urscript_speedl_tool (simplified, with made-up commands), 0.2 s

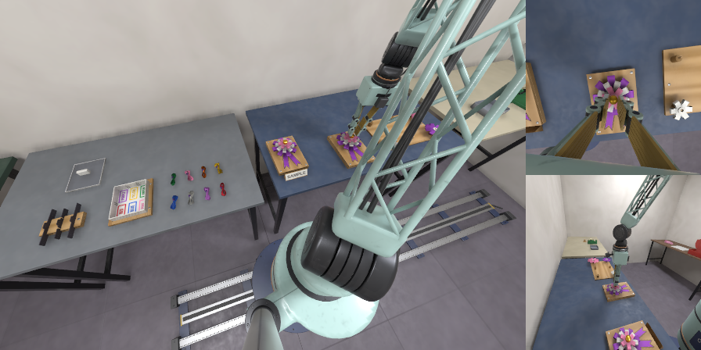R 442 592 634, 0 100 0, 100 0 4, 21. Base. Camera 689, 0 84 54, 100 0 0

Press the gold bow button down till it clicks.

speedl(in_tool([0.000, 0.000, 0.000, 0.00, 0.00, 0.00]), a=5)
rq_move(255)
set_base([0.000, 0.000, 0.00])
